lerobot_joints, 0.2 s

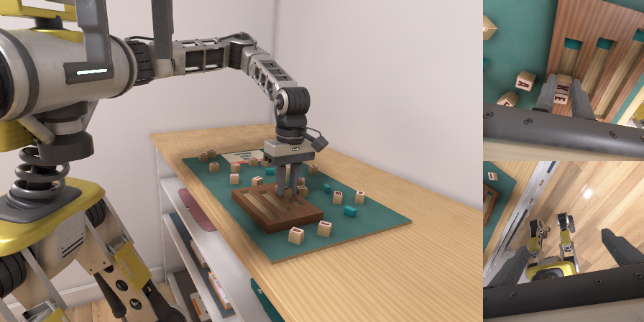R joints 150 44 -109 113 -42 98 -115, 301 -163 361, 0 0 -100, 0 -100 0, 110. L joints 101 51 -117 106 -88 70 4, 427 234 45, 0 0 -100, -77 -64 0, 23. Torso joints 368. Base. Camera 500 -483 365, -24 91 -33, 97 26 2
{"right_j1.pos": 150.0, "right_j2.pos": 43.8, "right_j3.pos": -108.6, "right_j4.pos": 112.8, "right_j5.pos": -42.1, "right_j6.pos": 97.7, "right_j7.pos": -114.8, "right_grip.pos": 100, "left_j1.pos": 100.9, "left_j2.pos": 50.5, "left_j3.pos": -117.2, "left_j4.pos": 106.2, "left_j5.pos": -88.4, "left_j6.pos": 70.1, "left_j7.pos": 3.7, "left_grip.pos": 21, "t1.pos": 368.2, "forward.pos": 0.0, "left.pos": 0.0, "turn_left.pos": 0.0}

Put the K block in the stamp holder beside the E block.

{"right_j1.pos": 150.0, "right_j2.pos": 43.8, "right_j3.pos": -108.6, "right_j4.pos": 112.8, "right_j5.pos": -42.1, "right_j6.pos": 97.7, "right_j7.pos": -114.8, "right_grip.pos": 100, "left_j1.pos": 100.8, "left_j2.pos": 50.5, "left_j3.pos": -117.2, "left_j4.pos": 106.2, "left_j5.pos": -88.5, "left_j6.pos": 70.0, "left_j7.pos": 3.7, "left_grip.pos": 34, "t1.pos": 368.1, "forward.pos": 0.0, "left.pos": 0.0, "turn_left.pos": 0.0}
